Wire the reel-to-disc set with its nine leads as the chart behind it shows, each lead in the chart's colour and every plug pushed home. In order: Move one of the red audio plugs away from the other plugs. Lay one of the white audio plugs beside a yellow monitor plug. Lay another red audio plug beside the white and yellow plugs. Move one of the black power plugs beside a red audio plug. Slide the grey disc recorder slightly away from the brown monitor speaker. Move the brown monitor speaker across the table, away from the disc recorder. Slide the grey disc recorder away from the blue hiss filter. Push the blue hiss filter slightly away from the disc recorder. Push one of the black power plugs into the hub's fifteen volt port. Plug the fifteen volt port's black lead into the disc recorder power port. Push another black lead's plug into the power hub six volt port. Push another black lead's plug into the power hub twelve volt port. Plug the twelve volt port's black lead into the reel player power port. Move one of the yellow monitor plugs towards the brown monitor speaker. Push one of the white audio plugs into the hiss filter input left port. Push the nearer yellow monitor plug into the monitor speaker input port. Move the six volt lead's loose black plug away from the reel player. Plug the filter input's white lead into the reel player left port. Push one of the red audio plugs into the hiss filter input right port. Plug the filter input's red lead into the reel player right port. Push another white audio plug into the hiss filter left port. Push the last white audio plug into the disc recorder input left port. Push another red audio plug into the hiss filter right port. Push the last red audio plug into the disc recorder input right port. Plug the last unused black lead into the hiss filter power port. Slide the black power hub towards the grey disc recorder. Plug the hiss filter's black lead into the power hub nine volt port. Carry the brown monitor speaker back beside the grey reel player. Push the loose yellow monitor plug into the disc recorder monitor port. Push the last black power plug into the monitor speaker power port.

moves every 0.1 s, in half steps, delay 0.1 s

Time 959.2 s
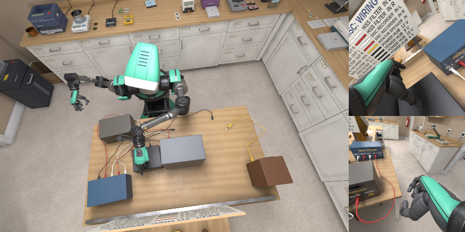C565 R329741379542588477452500412014t517526607i517568607m506543574r490540566l479539560e325770458 L443734279503598479488521597073t521514623i515395624m506456575r490460567l479461560e502718366

Lt495495501i500502500
Lt496490501i500507501
Lt498488501i499512501
Lt499488499i499515496
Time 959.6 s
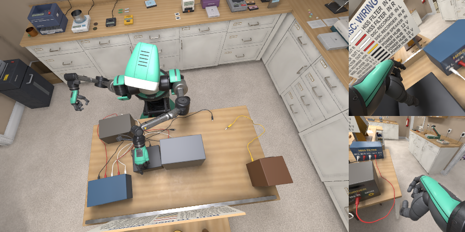C565 R329741379542588477452500412014t517526607i517568607m506543574r490540566l479539560e325770458 L443734279503598479488521597062t516505624i515400625m506456575r490460566l479461560e502718366

Lt500489494i500514491
Lt500488487i501513484
Lt501489484i502511487
Lt501490488i502510492
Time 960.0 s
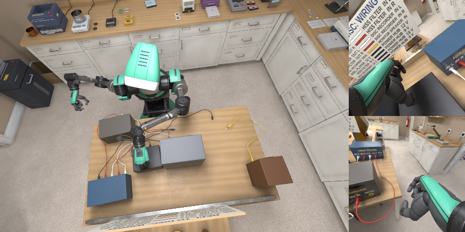C565 R329741379542588477452500412014t517526607i517568607m506543574r490540566l479539560e325770458 L443734279503598479488521597033t516487613i516422610m506456575r490460566l479461560e502718366

Lt501488494i501508498
Lt500493497i500504498m500500499l500500499
Lt500500499i500501500l500501500
Lt500499500i500501500l500500501
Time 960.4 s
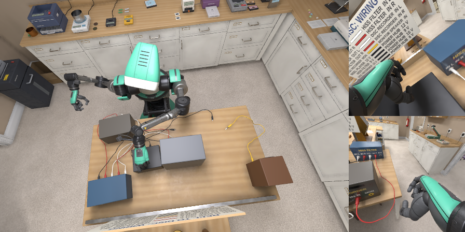C565 R329741379542588477452500412014t517526607i517568607m506543574r490540566l479539560e325770458 L443734279503598479488521597020t517478606i517429607m506456574r490460566l479461559e502718366

Ll500500501
Lm500500501
Lt501495498i501505498m501500500l500500499
Lt501487496i502513495m500500497r500499498l501500497
Lt500499500i500501500m501500500r500499500l501500500
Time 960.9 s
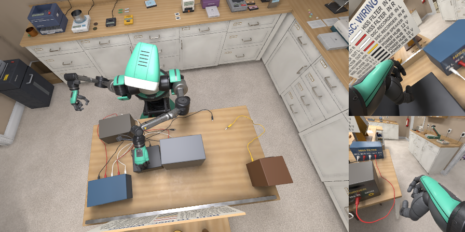C565 R329741379542588477452500412014t517526607i517568607m506543574r490540566l479539560e325770458 L443734279503598479488521597017t517476606i517431607m506456574r490460566l479461560e502718366

Li499495502m500500501r500500501l500500501
hold
Lt500503501
hold
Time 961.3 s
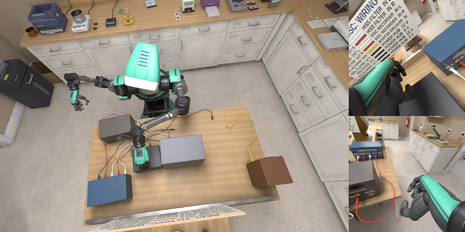C565 R329741379542588477452500412014t517526607i517568607m506543574r490540566l479539560e325770458 L443734279503598479488521597015t517474606i517431607m507456574r490460566l479461560e502718366

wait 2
B498496501
B496491501
B495485500
B493480500
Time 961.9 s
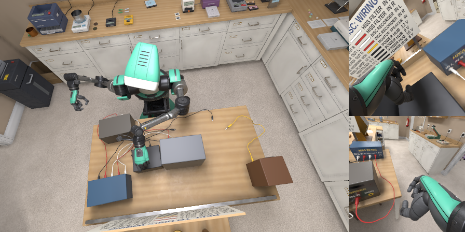C565 R328741380542588477452500412014t517526607i517568607m506543574r490540566l479539560e324770459 L443734280503598479488521597017t517475606i517431607m506456574r490460566l478461560e500718367

B491474500
B489470500
B488466500
B486462500
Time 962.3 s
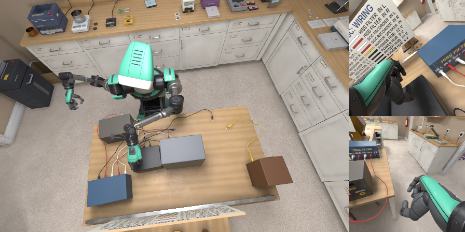C565 R317741382542588477452500412014t517526607i517568607m506543574r490540566l479539560e313770461 L431734282503598479488521597017t517475606i517431607m506456574r490460566l478461560e490718369

B485458500
B484455500
B483452500
B482450500
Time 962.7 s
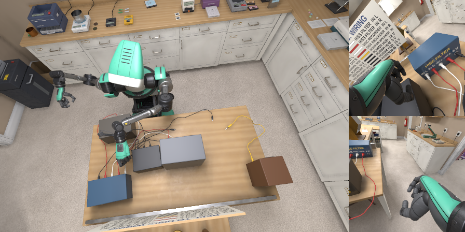C565 R297741387542588477452500412014t517526607i517568607m506543574r490540566l479539560e290770467 L411734287503598479488521597017t517475606i517431607m506456574r490460566l478461560e467718375

B481449500
B481448500
B481447500
B482447500
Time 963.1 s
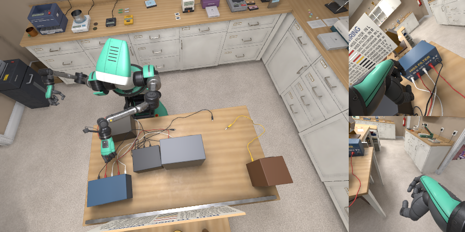C565 R277741392542588477452500412014t517526607i517568607m506543574r490540566l479539560e274770471 L392734292503598479488521597017t517475606i517431607m506456574r490460566l478461560e450718379

B482448500
B482450500
B482452500
B483454500
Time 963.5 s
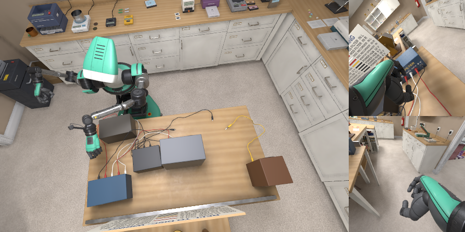C565 R255741397542588477452500412014t517526607i517568607m506543574r490540566l479539560e251770476 L369734297503598479488521597017t517475606i517431607m506456574r490460566l478461560e428718384

B485457500
B486460500
B487464500
B488469501
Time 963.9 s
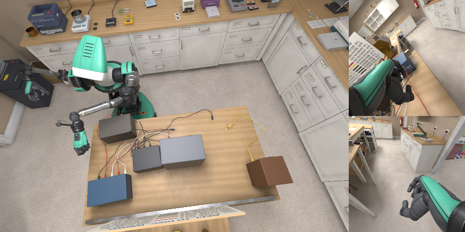C565 R236741402542588477452500412014t517526607i517568607m506543574r490540566l479539560e232770481 L350734302503598479488521597017t517475606i517431607m506456574r490460566l478461560e409718389

B490474500
B492478500
B494483500
B496488500
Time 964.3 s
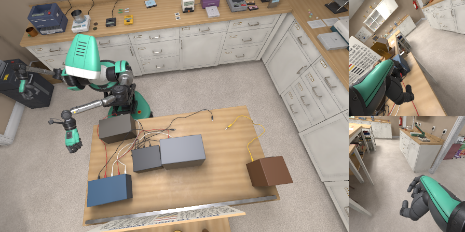C565 R224741405542588477452500412014t517526607i517568607m506543574r490540566l479539560e220770484 L338734305503598479488521597017t517475606i517431607m506456574r490460566l478461560e397718392

hold
hold
hold
L502500499
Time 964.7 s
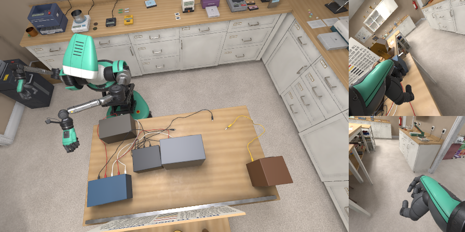C565 R221741406542588477452500412014t517526607i517568607m506543574r490540566l479539560e217770484 L335734306503598479488521597017t517475606i517431607m506456574r490460566l478461560e394718393

hold
hold
hold
hold
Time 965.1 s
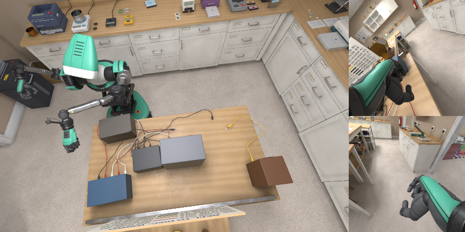C565 R221741406542588477452500412014t517526607i517568607m506543574r490540566l479539560e217770484 L335734306503598479488521597017t517475606i517431607m506456574r490460566l478461560e394718393

L513500505501494502500
L528500509501488502500
L553502516502478504500
L571504521502472505500
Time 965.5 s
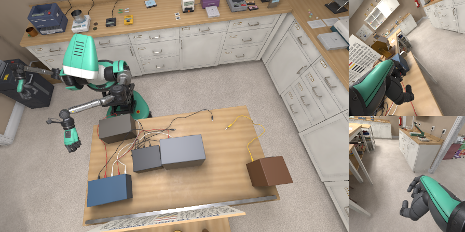C565 R221741406542588477452500412014t517526607i517568607m506543574r490540566l479539560e217770484 L338734306503598480484521597017t517475606i517431607m506456574r490460566l478461560e396718393

L581506526501466506500
L584504527501466506500e552498514
L584504527501464506500e551498517
L584504527501464508500e549500518
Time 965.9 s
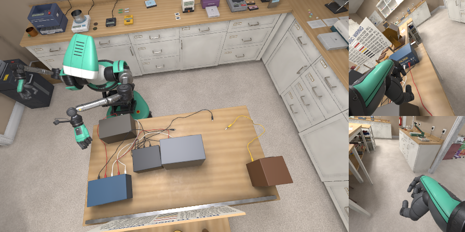C565 R221741406542588477452500412014t517526607i517568607m506543574r490540566l479539560e217770484 L354735311503598480462519591017t517475606i517431607m506456574r490460566l478461560e407719395

L584506527501464508500e547502519
L584504527501464506500e546502521
L582504527501464506500e541504519
L582506527501464506500e541508519
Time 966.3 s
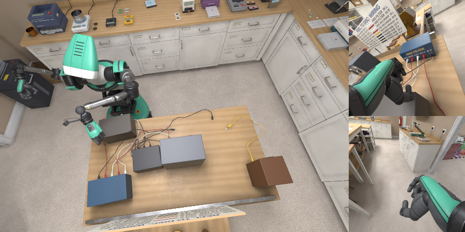C565 R221741406542588477452500412014t517526607i517568607m506543574r490540566l479539560e217770484 L371736317502598481439517578017t517475606i517431607m506456574r490460566l478461560e417719399

L583506525500464504500e540508522
L583504525498464505500e538506523
L583506525498464505500e538502527
L582506527498466505500e536488532
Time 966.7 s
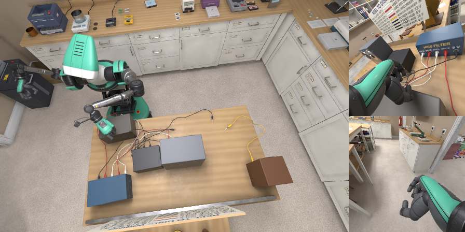C565 R221741406542588477452500412014t517526607i517568607m506543574r490540566l479539560e217770484 L390738323502598480419514557017t517475606i517431607m506456574r490460566l478461560e428720405

L582504527498466505500e535478539
L582502527496464506500e531474541
L581506526496464506500e529486535
L580506524495464504500e526488534
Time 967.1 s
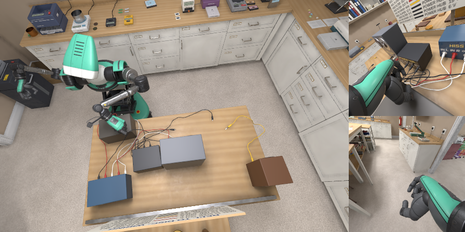C565 R221741406542588477452500412014t517526607i517568607m506543574r490540566l479539560e217770485 L408739329503597478406511534017t517475606i517431607m506456574r490460566l478461560e435717414

L581506526497464503500e524488535
L581504526495464504500e524498531
L581502526495464504500e525508526
L581506526495464502500e523512523
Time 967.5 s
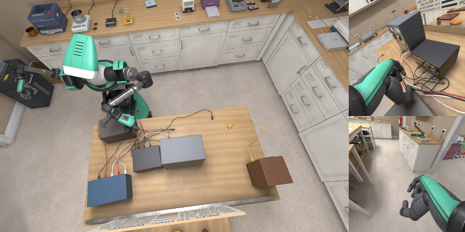C565 R221741406542588477452500412014t517526607i517568607m506543574r490540566l479539560e217770484 L423740334506597475401509511017t517475606i517431607m506456574r490460566l478461560e439715419

L581506526495464502500e521510523
L581506526495464502500
L581504526494464501500
L581504526492464501500
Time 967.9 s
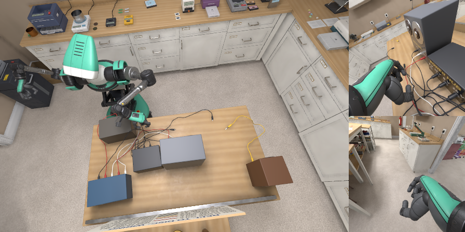C565 R221741406542588477452500412014t517526607i517568607m506543574r490540566l479539560e217770484 L440741339510596473401506485017t517475606i517431607m506456574r490460566l478461560e444718424

L581506526492464501500e515508520
L580506524494464501500e510500518
L580504524493464499500e506496515
L580506524493464499500e506498513
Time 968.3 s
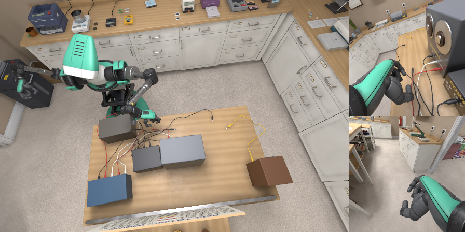C565 R221741406542588477452500412014t517526607i517568607m506543574r490540566l479539560e217770484 L459742345517594472410503457017t517475606i517431607m506456574r490460566l478461560e447720428

L578510523493464499500e506504508
L570516520493464499500e503504501
L548536516494464496500e501512493
L528556509494464496500e499514487
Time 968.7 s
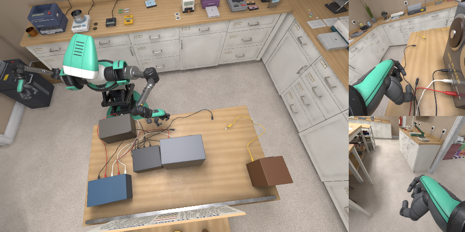C565 R221741406542588477452500412014t517526607i517568607m506543574r490540566l479539560e217770484 L474745350524593472422501437017t517475606i517431607m506456574r490460566l478461560e448720429

L511572504494464496500e497518484
L503580501492464497500
L501582497495468498500
L505574496495474498500
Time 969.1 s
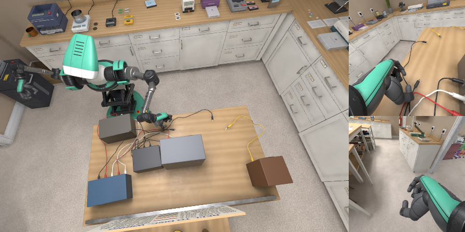C565 R221741406542588477452500412014t517526607i517568607m506543574r490540566l479539560e217770485 L478759351534591475441500419017t517475606i517431607m506456574r490460566l478461560e448724426

L505556496497482499500
L505534498
L504514498500498500500
hold
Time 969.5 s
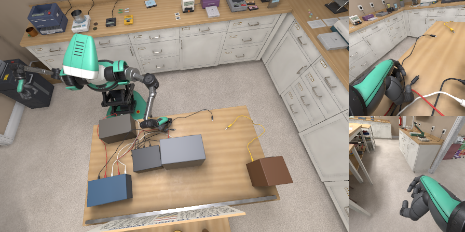C565 R221741406542588477452500412014t517526607i517568607m506543574r490540566l479539560e217770484 L479771350538590478453498412017t517475606i517431607m506456574r490460566l478461560e447729422

hold
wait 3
L498498501
hold
hold
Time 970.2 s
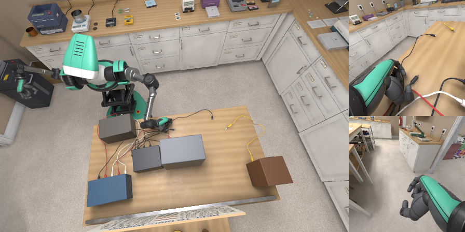C565 R221741406542588477452500412014t517526607i517568607m506543574r490540566l479539560e217770485 L479771350538590478453498412017t517475606i517431607m506456574r490460566l478461560e447729422

hold
L504506500
L512512497
L518522496500502500500
L520526496
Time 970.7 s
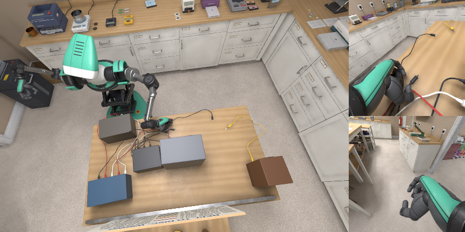C565 R221741406542588477452500412014t517526607i517568607m506543574r490540566l479539560e217770485 L480773350538590478453498412017t517475606i517431607m506456574r490460566l478461560e447729422

L516528497
L512526497
L505518498e498502496
L502512499e498496501
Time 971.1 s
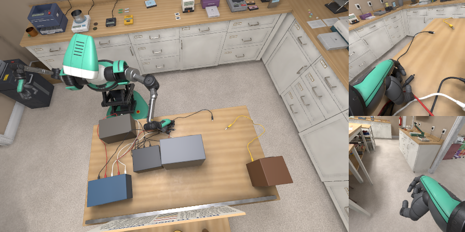C565 R221741406542588477452500412014t517526607i517568607m506543574r490540566l479539560e217770485 L484778349538590478452498412017t517475606i517431607m506456574r490460566l478461560e447732421

hold
hold
L502504499i500500501
hold
Lt499500500
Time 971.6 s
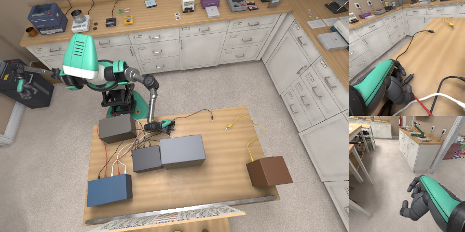C565 R221741406542588477452500412014t517526607i517568607m506543574r490540566l479539560e217770484 L484779349538590477452498412017t517476606i517431607m506456574r490460566l478461560e446731421

L504502498
L505500498
L507500497
L507500497i500499501
L506502499
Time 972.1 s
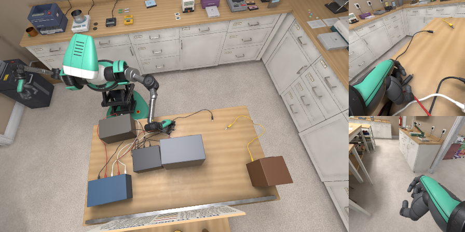C565 R221741406542588477452500412014t517526607i517568607m506543574r490540566l479539560e217770484 L484779349538590478452498412017t516476606i517431608m506456574r490460566l478461560e446731420

L503506501i499499500
hold
L502506499
hold
Lt500501500
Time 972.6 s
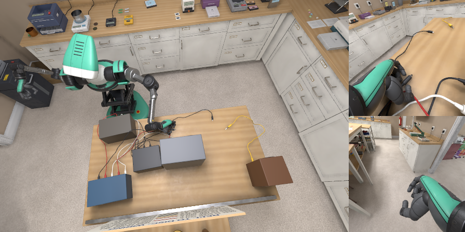C565 R221741406542588477452500412014t517526607i517568607m506543574r490540566l479539560e217770484 L485779348538590477452498412017t517475606i517431607m506456574r490460566l478461560e446731420

Lt501498501i500502501
L502502499t501495501i500504501
L502498499t501496500i501505500
Lt501496500i501505500
Li501505500
L501498502t500497500i500505500
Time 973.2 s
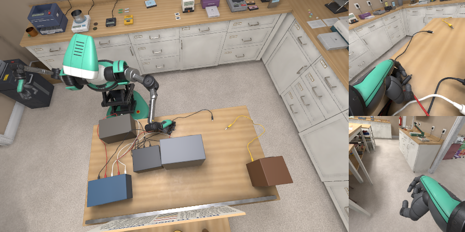C565 R221741406542588477452500412014t517526607i517568607m506543574r490540566l479539560e217770484 L485779348538590477452498412012t518473607i518435608m506456574r490460566l478461560e446731420

Li500505500
Lt499496499i500505500
Li501505500
L500494500i500501500
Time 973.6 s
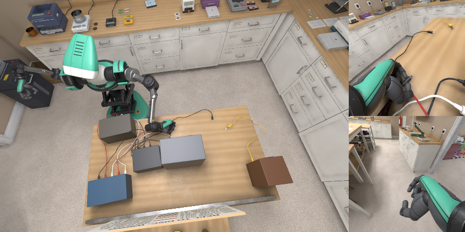C565 R221741406542588477452500412014t517526607i517568607m506543574r490540566l479539560e217770484 L485779348538590478452498412005t517469607i518442608m506456574r490460566l478461560e446731420

L498488501t501491496i502509495m500500499r500500499l500500499
L496478500500502500500t503481490i504518488m500500497r500500497l501500497
L492470501499504498500t503479488i504520486
L477462502496512495500t502482490i503517489m500500497r500500497l501499497
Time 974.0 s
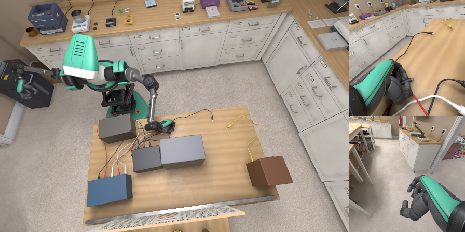C565 R221741406542588477452500412014t517526607i517568607m506543574r490540566l479539560e217770484 L485776348538590477451498413002t517467606i519444608m506456573r490460565l479461559e446730420

L460458504493520490500t502486492i503514492m500500497r500500497l501499497
L445456504490528487500t502485491i502514491m500500497r500500497
L434456505490532487500t502483489i503516489m500500497r500500497l500500498
L425460504491532489500t503480487i504518487m500500497r500500497l500500498e513486536
